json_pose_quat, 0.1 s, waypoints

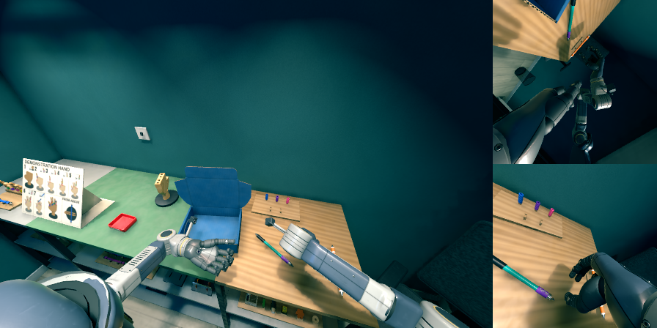R 508 -53 886, 0 0 -100, 91 -42 0, 29, tips 15 25 124, 24 69 126, 6 69 125, -10 40 66, -21 39 60. L 360 185 1017, -10 -66 74, -7 75 66, 0, tips 65 -95 80, 23 -80 105, 4 -84 111, -13 -78 106, -31 -68 91. Base. Head 18 33. Camera 117 29 1505, 80 25 -55, 31 -95 0
{"right": {"position": [0.508, -0.053, 0.886], "rotation": [0.001, 0.842, 0.539, -0.002], "gripper": 0.029, "thumb": [0.015, 0.025, 0.124], "index": [0.024, 0.069, 0.126], "middle": [0.006, 0.069, 0.125], "ring": [-0.010, 0.040, 0.066], "little": [-0.021, 0.039, 0.060]}, "left": {"position": [0.360, 0.185, 1.017], "rotation": [0.933, 0.354, -0.061, 0.016], "gripper": 0.000, "thumb": [0.065, -0.095, 0.080], "index": [0.023, -0.080, 0.105], "middle": [0.004, -0.084, 0.111], "ring": [-0.013, -0.078, 0.106], "little": [-0.031, -0.068, 0.091]}, "base": [0.000, 0.000, 0.000], "head": [0.310, 0.580]}

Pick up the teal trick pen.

{"right": {"position": [0.508, -0.054, 0.887], "rotation": [0.001, 0.842, 0.540, 0.000], "index": [0.024, 0.068, 0.126], "middle": [0.006, 0.068, 0.125], "ring": [-0.010, 0.040, 0.065]}, "left": {"thumb": [0.065, -0.096, 0.080]}, "base": [-0.005, 0.002, 0.062]}
